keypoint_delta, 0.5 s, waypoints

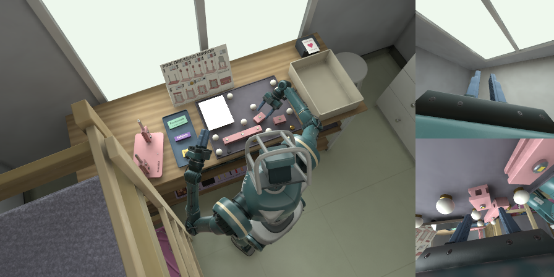R 232 1724 936, -56 70 -44, 62 0 -78, 60. L -86 1281 606, 30 -46 84, -59 -78 -22, 20. Base. Camera 1800, -5 91 41, 100 6 0

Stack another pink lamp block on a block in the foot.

R481531489502501499503500500 L500500500 B500500500
